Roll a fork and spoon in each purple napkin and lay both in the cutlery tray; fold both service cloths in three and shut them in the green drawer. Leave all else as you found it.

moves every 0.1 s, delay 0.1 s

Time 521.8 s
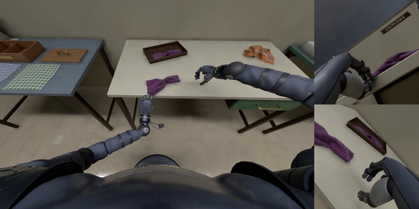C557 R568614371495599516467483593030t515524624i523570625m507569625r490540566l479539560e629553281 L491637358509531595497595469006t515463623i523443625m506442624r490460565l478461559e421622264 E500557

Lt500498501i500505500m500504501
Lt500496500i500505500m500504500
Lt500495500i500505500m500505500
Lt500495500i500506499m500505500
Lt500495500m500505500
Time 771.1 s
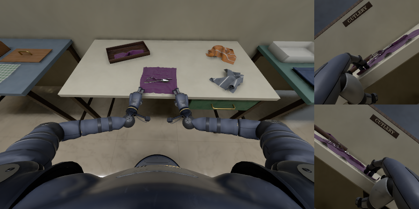C557 R533642361488565575490424564060t515510624i524585625m506585625r490540566l479539560e609595283 L476642363514565574488576436061t515491624i524415625m507414625r490460566l478461559e397599284 E500557

R500502487504500501500 L500502485504500499500m500503500
R500502485504500501500m500498501 L500502484505500499500m500503500
R500501483504500501500i500498501 L500501483505500499500i500502500
R500501487503500500500 L500501486m500503500
R500501494502500500500 L500501493501500500500
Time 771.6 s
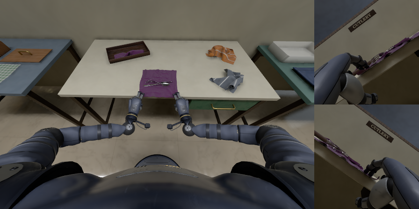C557 R533643353487558580491419558060t515510624i524585625m506585626r490540566l479539560e610598279 L476643355515558580489581443060t515491624i524416625m506415625r490460566l478461559e396602279 E500557

Rm500497499
Ri500499499 Li500499500
Ri500500499
R500500500
hold
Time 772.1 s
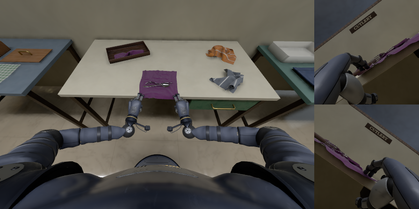C557 R533643352487557581491418556059t515510624i524583625m506584625r490540566l479539560e610598278 L476643353515557581489582444060t515491624i524416625m506416625r490460566l478461559e396602278 E500557

hold
Lm500502499
Rm499498500
R500500500501500500500t500502500i500499500m500498500 L500500500501500500500t501498500i500501500m500502500
R499499500505500501500t501508499i500496500m500496499r500500498l500500499 L501499500505500499500t501490500i500505500m500505500r500500499
R499499501509500502500t500504500m500495500r499500500l501500500e493504503 L501499501509500498500t500495500r500500501
R500500502510500502500t500508500i500495500m500496500r500500499l500500499 L501500502510500498500t500493500i500504500m500503500r499500500
R499500503510500502500t500500501i500498500m500499500r500500501l500500501 L500500503510500498500t499500500r500500501
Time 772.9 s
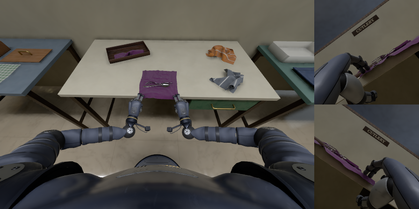C557 R533642352486551585492414550051t515515624i524581625m506581625r490540565l479539559e608600278 L476643354516551585490586450050t515485624i524420625m506420625r490460565l478461559e397604278 E500557

R499501503510500501500t500503500i500498500m500498500l501500500 L500500503510500498500t500496500i500503500m500502500
R499500503510500501500t501511498i500494499m500494499r500501498l500500498 L500500503510500498500t501488498i499507499m500507499r500500497l501500498
R500500503509500502500t500503500i500496500m500496500r500501500l501500500 L501500503509500498500t500498500i500504500m500505500r499500500l501500501
R500499502507500502500t500506499i500497500m500497500r500500499l500500499 L501499502507500499500t500496500i500503500m500503500r499500500l501500500
R500498501t499498501i500500501m500500501r500500501l500500501 L500498501t499502501i501500501m500500501r500500502l500500501e503500504
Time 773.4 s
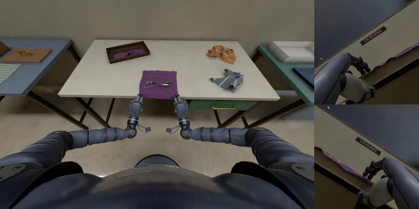C557 R532642354485533593495406533036t516523624i524574625m506575625r490541565l479539558e603604279 L476642355518534592494594467035t516476624i523426625m506426625r490460564l479461558e403607278 E500557

R500497501t499502500i500496500m500496500 L500497501t500498500i500504500m500504500
R500497501m500496500 L500497501i500504500
R500497501t500504500i500495500m500495500 L500498501t500494499m500502499r500500499
R500497501i500496500m500496500 L500497501t500499500m500501500r500500499
R500497501t500503500i500496500m500496500 L500497501t500497500i500505500m500504500r501500500
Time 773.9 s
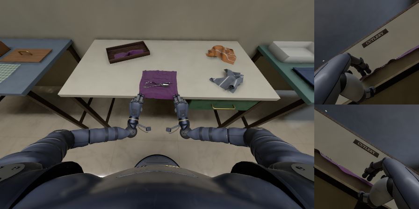C557 R532640354484531594495405530030t515525624i524570625m506570625r490541566l479539559e603604279 L477641356518531593494595469030t515475624i524430625m506429625r490460566l479461559e403607280 E500557

R500497501t500503500i500496500m500495500 L500497500t500498501r500500501
R500497501t501507498i500497499m500497499r500500499l500500499 L500497500t500497500i500505500m500504500
R500498501t500500501i500499500m500499500r500500501l501500500 L500497501t500496500i500504500m500504501
R500498501t500502500i500496500m500496500r500500501 L500498501t500495500i500505500m500504501
R500497501t499501501i500497501l500500501 L500498501i500505500m500505500
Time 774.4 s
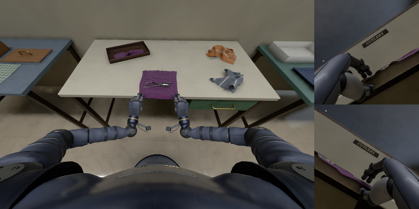C557 R532639355485531594495405530019t516531624i523565625m506565625r490540565l479539559e603603280 L477639357518531593494595469021t515471624i524436625m506434625r490460566l479461559e402606280 E500557

R500497500t500504500i500496500m500496500 L500497501t500496500i500505500m500506500
R500497500t500504500i500495500m500496500 L500497501t500495500i500504500m500506500
R500497501t500505500i500495500m500496500 L500497500i500506500m500505500
R499497501t500504500i500495500m500496500 L500497501t500495500i500506500m500506500
Rt500504500i500495500m500496500 L500498501t500495500i500506500m500506500
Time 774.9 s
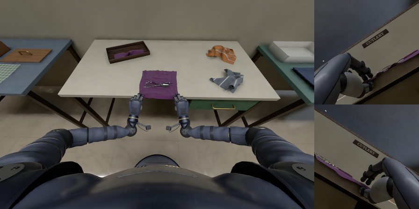C557 R532637355485531594495405530009t515534624i524558625m506558625r490540566l478539560e604603280 L477638357518531593494595469006t515464625i524444626m506443626r490460566l479461559e402606280 E500557

R500499500t500504500i500495500m500496500 Lt500495500i500505500m500506500
Rt500504500i500495500m500496500 Lt499495500i500506499m500506500
Rt500505500i500494499m500495500 Lt500494499m500506499
Rt500505500i500494499m500495500 Lt500493499m500503498
Rt500506500m500495500 Lt501492497i498504499m499506497r500500499
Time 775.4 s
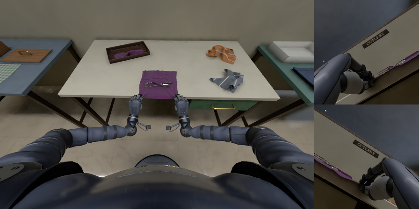C557 R532637356485531594495405530000t515539625i524552626m506552625r490540566l478539560e604602280 L477637357518531593494595470000t515461626i525450626m507448627r490460566l479461559e402606280 E500557

Rt500507499m500495499 Lt502481493i496508497m499511494r500500497l500500498
Rt501512496i498495498m499494497r500500499l500500499 Lt503472487i495514494m498516491
Rt502524490i496489495m499488493r500500497l501500497 Lt504469485i495515493m498517490r500500497l501500497
Rt503533484i494485493m498483490 Lt504469485m497518490r500500497
Rt503532485r500500497l501501497 Li494512494r500500497l501499498
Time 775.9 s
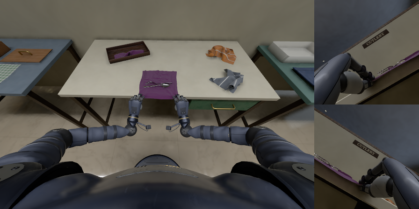C557 R532637356485531594495405530000t516541625i525549625m507551627r490540565l479539559e604602280 L477637357518531593494595470000t515459625i526453625m507448627r490460563l479461557e402606280 E500557

Rm496484491r500500497l501500497 Lr500500497l501499498
Rr500500497l500500498 L500501500i497514493r500500497l500500498
Rr500500497l500500498 Lt507470486i501517493l500500498
R501499501498500499500r500500497l500500498 L499499502498499500500r500499497l500500498
R501493503492500498500l500501498 L499494503492499501500i498516493l500499498
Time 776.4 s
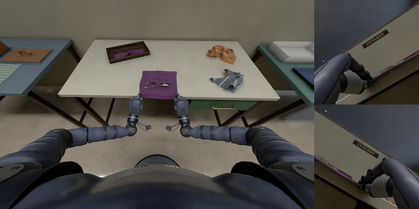C557 R532637356484531594495405530000t515542625i526547625m506551626r490540560l479540554e604602280 L477637357518531593494595470000t513458625i521450625m506450627r490460559l479460554e402606280 E500557

R501488504487500498500r500501497l500501498 L499488504487500502500
R501486505485500498500 L500486505486500503500r500499499l500499499
R500486506485500497500l500501499e513482506 L500486506485500503500i495513494l500499499
R500487507485500497500r499501499l500501499 L500487507485500503500r499499499e488483508
R501488508485500497500 L500487508485500503500r499499499
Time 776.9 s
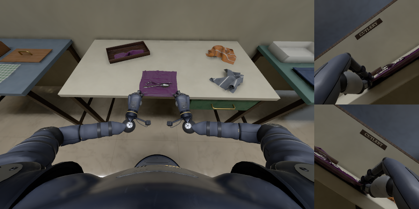C557 R532632357486552585492414551000t515542625i526548625m506551626r491541557l479541552e611595281 L477632359515552584491586449000t514458625i525453625m506450627r490459557l478459551e396600281 E500557

R501489508485500497500r499502499 L499489508485500503500i494511495r500498499
R500489509485500498500 L499490508485501502500
R500490510484500497500 L499490510484501503500r500499500
R501491512484499497500i493487494 L499490512483501504500i500515493
R501491514483499497500m499484490 L499491513483501504500
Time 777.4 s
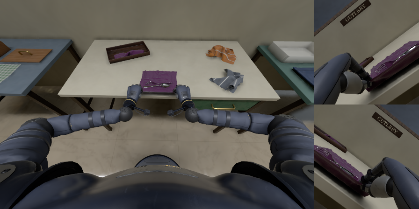C557 R532627361489575566488433574000t515542625i526548625m506551627r490543556l478542551e614586286 L477627363513574565486567427000t512459625i518451625m505450627r490457556l478458551e392591287 E500557

R501491515483499496500e498475519 L500492514483501503500e502476521
R500492516483499496500e496474520 L500492516483501503500e504474522
R500493517483499497500e494475520 L500493518483501504500e507475522
R501494518483499497500e492475520 L500494518483500504500e509477521
R501495516485500497500 L500495516485500503500e509480518
